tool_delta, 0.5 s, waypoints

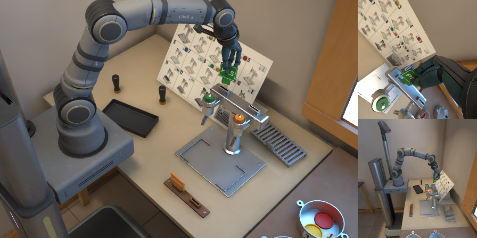R 159 880 1021, -12 93 -36, 68 34 65, 0, tips 12 33 104, 20 44 106, 5 46 105. Base. Camera 1198, 1 73 68, 100 -1 0

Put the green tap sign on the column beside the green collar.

R499499500t503513495i498492497m500494497 B500500500
